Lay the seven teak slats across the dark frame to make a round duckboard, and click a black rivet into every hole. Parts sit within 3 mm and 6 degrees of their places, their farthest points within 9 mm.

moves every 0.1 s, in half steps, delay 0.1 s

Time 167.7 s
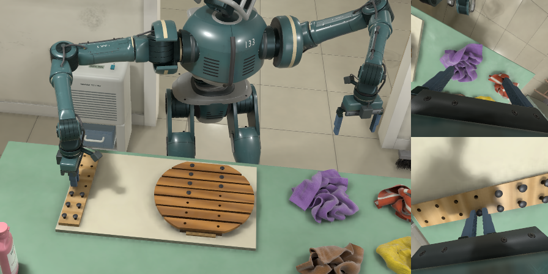C541 R417849592501600500493500400014e402780664 L634802615500600499598501519110e652738687

R520446498
R540436497
R570456496
R595486493
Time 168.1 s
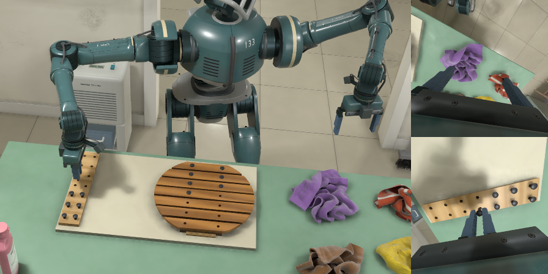C541 R423838591500600499492499400014e403779662 L634802615500600499598501519110e652737687

R607502493e520478451
R609504492
R609502492
R607504493
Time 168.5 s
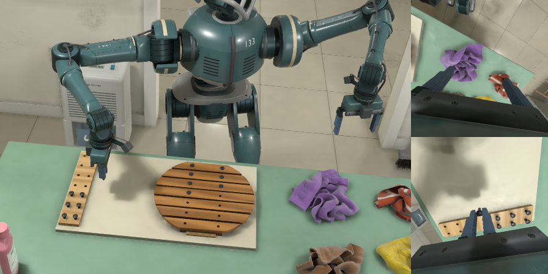C541 R446838589500600500493500400014e407774651 L634802615500600499598500519110e652737687

R607502493e539478436
R609502492e547476431
R609500492500500500500e553476432
R610502494
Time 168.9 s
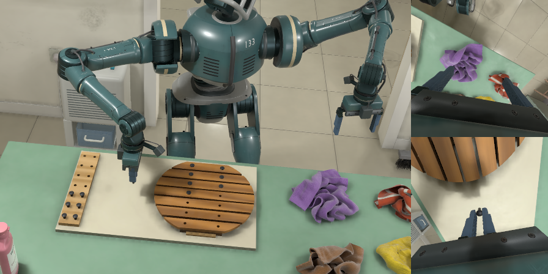C541 R469838588500600500493500400014e417769636 L634802615500600499598500519110e652737687

R607502493
R607502493
R608502490
R609502492
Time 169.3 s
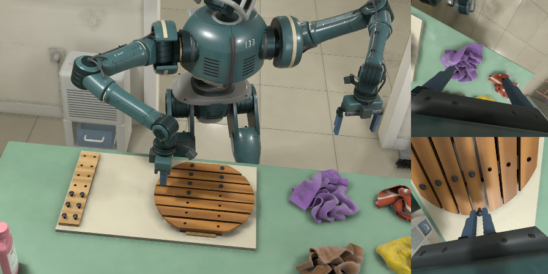C541 R492838586500600500493500400014e433767622 L634802615500600499598500519110e652738687

R607502493e585492450
R607502493e590490456
R606502491
R598502494
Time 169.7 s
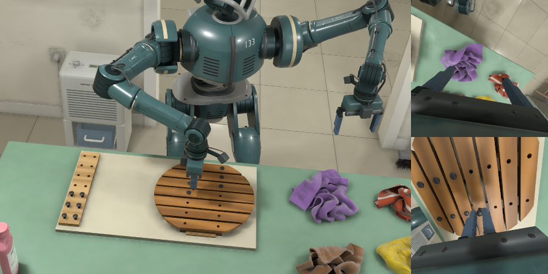C541 R516839584500600500492500400014e452766612 L634802615500600499598500519110e652737687

R574500496
R546500496
R522500499
hold
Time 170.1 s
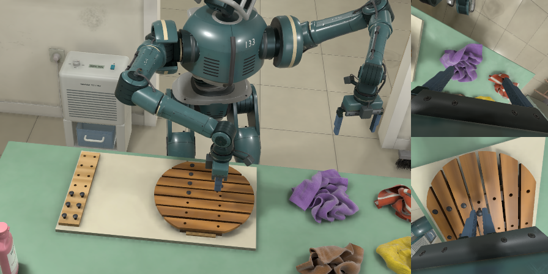C541 R530839583500600500493500400014e463767609 L634802615500600499598500519110e652737687

R500500500
hold
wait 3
R502506499
R503514498
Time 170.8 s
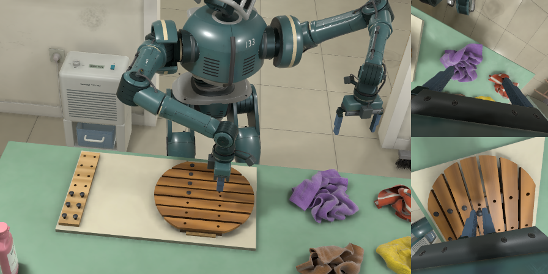C541 R530839583500600500493500400014e463767609 L634802615500600499598501519110e652737687

R503516498
R503516498
R502516499
R500516500
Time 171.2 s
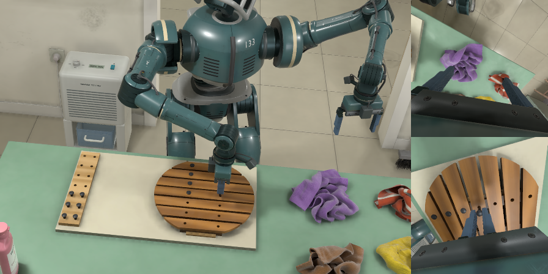C541 R531843583500600500493500400014e464769609 L634802615500600499598501519110e652737687

R501518502
R501522502
R500518500
R500512500
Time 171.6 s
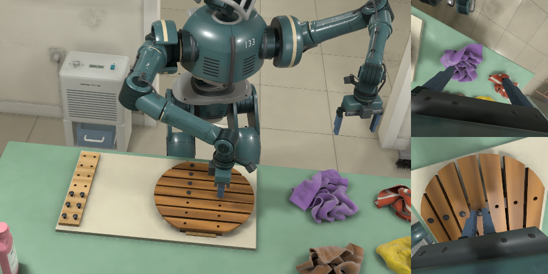C541 R531847583500600500492500400014e464771608 L634802615500600499598501519110e652737687

R500508500
hold
hold
hold
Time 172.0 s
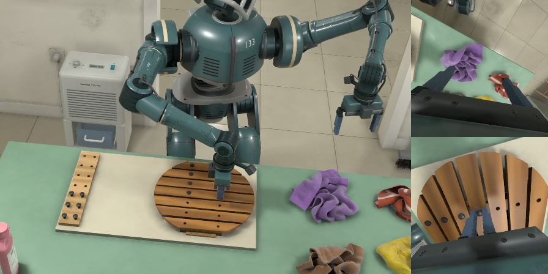C541 R531848583500600500493500400014e464772608 L634802615500600499598501519110e652737687

R500500500500500500513
hold
hold
hold
R499496498
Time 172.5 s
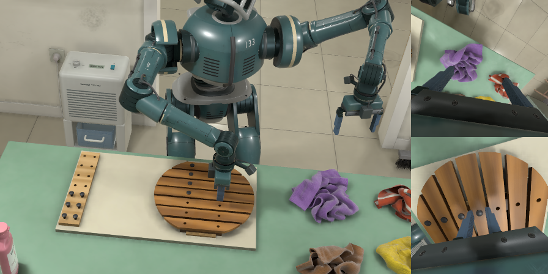C541 R531848583500600500492500400027e464772608 L634802615500600499598501519110e652737687

R500490496
R500488488
R500492479
R499498478
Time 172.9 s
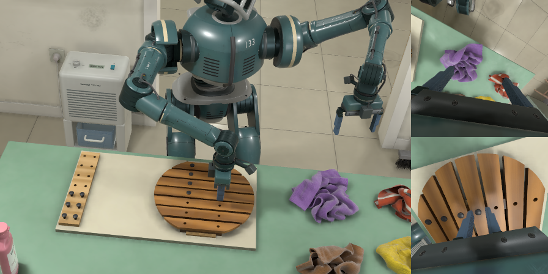C541 R531846581500600500492500400027e465771608 L634802615500600499598501519110e652737687

R499508487
R499518494
R497528499
R496536500
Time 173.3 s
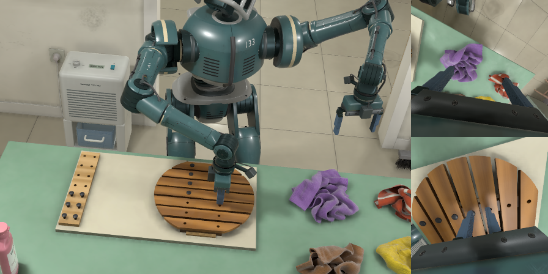C541 R531847579500600500493500400028e465772608 L634802615500600499598501519110e652737687

R494546501500500500500
R494550501
hold
hold
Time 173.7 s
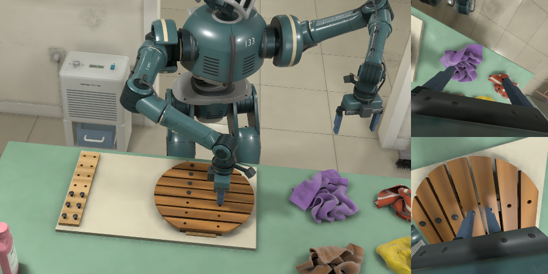C541 R531847579502600500493501400027e465773608 L634801615500600499598501519110e652737687

R494518501
R487490501
R456476500
R424468501e434470518
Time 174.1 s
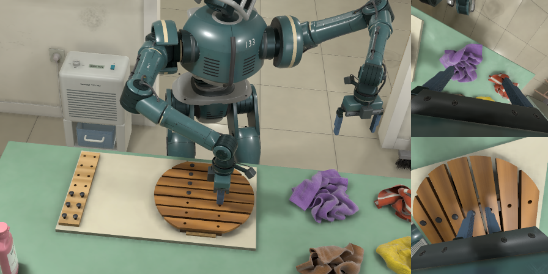C541 R529846579500600501493501400027e461771609 L634802614500600499598501519110e652738687

R402482499
R395496499
R393502500
R393500500
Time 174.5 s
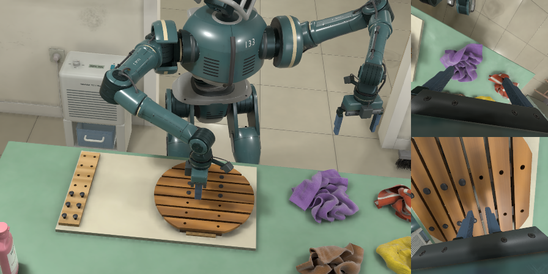C541 R508843579501600500493500400027e443769616 L634802615500600499598501519110e652737687

R393500500
R392502501
R392502501
R393502500e441504550
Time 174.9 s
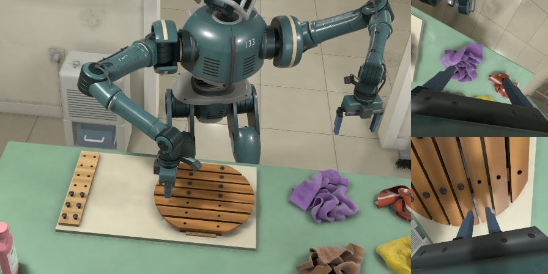C541 R485843579501600500493500400027e426771626 L634802615500600499598501519110e652737687

R393502500e447502552
R392502498
R393502500
R393502500
